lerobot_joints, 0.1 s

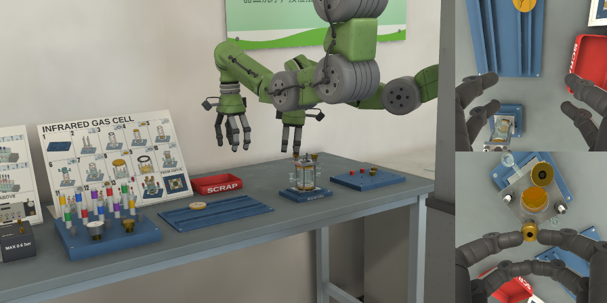R joints -29 7 46 58 137 129 18, 515 64 133, 7 11 -99, -83 56 0, 12, tips 17 -15 131, 18 13 131, -18 6 130, -18 -6 130. L joints 4 4 62 45 123 145 -62, 562 233 179, 0 0 -100, 100 -1 0, 74, tips 19 45 146, 18 -45 147, -18 -45 146, -18 45 146. Torso joints 819. Base. Camera -702 881 467, 87 -44 -21, -46 -89 -5
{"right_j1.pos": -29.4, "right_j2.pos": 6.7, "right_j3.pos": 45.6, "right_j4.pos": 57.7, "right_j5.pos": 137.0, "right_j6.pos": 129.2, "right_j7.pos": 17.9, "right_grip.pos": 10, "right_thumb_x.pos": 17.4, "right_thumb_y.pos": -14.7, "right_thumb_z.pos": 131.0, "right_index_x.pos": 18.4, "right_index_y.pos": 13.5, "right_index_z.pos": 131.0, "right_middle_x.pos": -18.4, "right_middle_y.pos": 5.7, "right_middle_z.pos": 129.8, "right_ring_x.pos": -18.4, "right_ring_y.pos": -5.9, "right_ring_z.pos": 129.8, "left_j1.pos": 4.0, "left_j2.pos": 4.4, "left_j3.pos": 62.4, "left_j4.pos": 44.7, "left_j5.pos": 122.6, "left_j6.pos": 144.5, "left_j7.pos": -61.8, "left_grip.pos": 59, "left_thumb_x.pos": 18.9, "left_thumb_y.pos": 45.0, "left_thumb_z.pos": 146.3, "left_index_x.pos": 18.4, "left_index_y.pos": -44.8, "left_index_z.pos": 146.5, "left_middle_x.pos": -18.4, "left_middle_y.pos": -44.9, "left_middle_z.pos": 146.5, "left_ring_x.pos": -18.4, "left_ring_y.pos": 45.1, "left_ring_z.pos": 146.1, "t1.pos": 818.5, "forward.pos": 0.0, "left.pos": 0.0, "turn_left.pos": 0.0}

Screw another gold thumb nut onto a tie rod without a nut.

{"right_j1.pos": -30.2, "right_j2.pos": 7.5, "right_j3.pos": 41.7, "right_j4.pos": 61.9, "right_j5.pos": 132.6, "right_j6.pos": 129.8, "right_j7.pos": 47.4, "right_grip.pos": 0, "right_thumb_x.pos": 17.8, "right_thumb_y.pos": -4.7, "right_thumb_z.pos": 125.0, "right_index_x.pos": 19.4, "right_index_y.pos": -0.5, "right_index_z.pos": 123.1, "right_middle_x.pos": -18.4, "right_middle_y.pos": -5.3, "right_middle_z.pos": 122.8, "right_ring_x.pos": -18.4, "right_ring_y.pos": 5.1, "right_ring_z.pos": 122.9, "left_j1.pos": 4.0, "left_j2.pos": 4.3, "left_j3.pos": 62.5, "left_j4.pos": 44.8, "left_j5.pos": 122.5, "left_j6.pos": 144.6, "left_j7.pos": -61.8, "left_grip.pos": 59, "left_thumb_x.pos": 18.9, "left_thumb_y.pos": 45.1, "left_thumb_z.pos": 146.3, "left_index_x.pos": 18.4, "left_index_y.pos": -45.2, "left_index_z.pos": 146.5, "left_middle_x.pos": -18.4, "left_middle_y.pos": -45.3, "left_middle_z.pos": 146.5, "left_ring_x.pos": -18.4, "left_ring_y.pos": 45.7, "left_ring_z.pos": 146.1, "t1.pos": 818.4, "forward.pos": -0.2, "left.pos": 0.0, "turn_left.pos": 0.0}
